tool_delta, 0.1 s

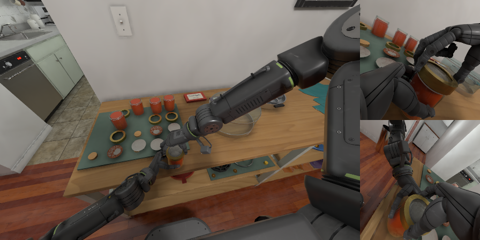R -19 420 243, -3 100 0, -100 -3 4, 68, tips 12 -2 105, 20 77 106, 5 79 105, -8 36 47, -18 35 43. L -20 472 247, 91 29 28, 29 0 -96, 63, tips 12 -2 105, 18 -77 105, 3 -78 105, -11 -78 103, -23 -73 92. Base. Head -11 45. Camera 1281, 0 71 71, 100 0 0

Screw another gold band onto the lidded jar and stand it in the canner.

R500501501501500515485t502532500i498481500m500481498r500500500l500500500 L501502500506500498485t504465495i499521499m500510499r500506500l500501500
